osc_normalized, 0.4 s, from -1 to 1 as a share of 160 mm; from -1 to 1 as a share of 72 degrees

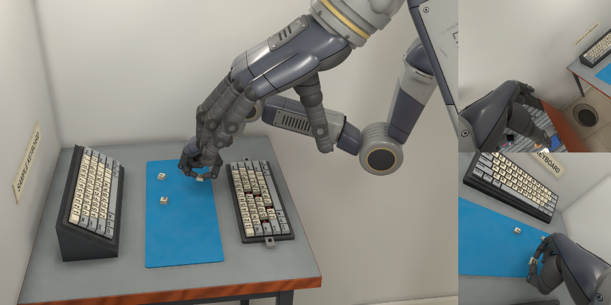R 558 -311 34, 0 0 -100, 97 -25 0, 4, tips 18 32 107, 18 59 108, 7 44 67, -9 40 59, -21 40 53. L 455 273 474, 0 0 -100, -100 0 0, 96, tips 15 12 123, 21 -106 124, 4 -106 125, -13 -107 122, -28 -104 102. Base. Camera 498 743 750, -1 -85 -52, -100 1 0

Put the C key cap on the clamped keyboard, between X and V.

[-0.429, 0.243, 0.030, -0.001, 0.002, -0.406, 1.00, 0.000, 0.000, 0.000, 0.000, 0.000, 0.000, 0.000, 0.004, -0.019, -0.002, 0.008, -0.014, 0.000, 0.001, -0.006, -0.002, 0.002, 0.000, 0.000, 0.000, 0.000, -1.00, 0.000, 0.000, 0.000, 0.000, 0.000, 0.000, 0.000, 0.000, 0.000, 0.000, 0.000, 0.000, 0.000, 0.000, 0.000, 0.000, 0.000, 0.000]
